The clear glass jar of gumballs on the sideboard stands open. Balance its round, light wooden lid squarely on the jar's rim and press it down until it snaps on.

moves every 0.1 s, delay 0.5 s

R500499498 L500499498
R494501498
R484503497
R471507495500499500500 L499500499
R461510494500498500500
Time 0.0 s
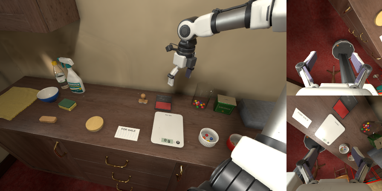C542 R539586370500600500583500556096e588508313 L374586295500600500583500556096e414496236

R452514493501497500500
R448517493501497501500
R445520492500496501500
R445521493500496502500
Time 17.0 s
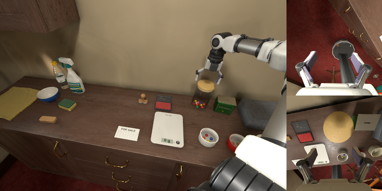C542 R585606397500600500595500469096e610543322 L374586295500600500583500556096e413496236

hold
hold
hold
hold
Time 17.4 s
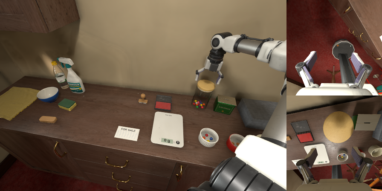C542 R585606397500600500595500469096e610543322 L374586295500600500583500556096e413496236

done
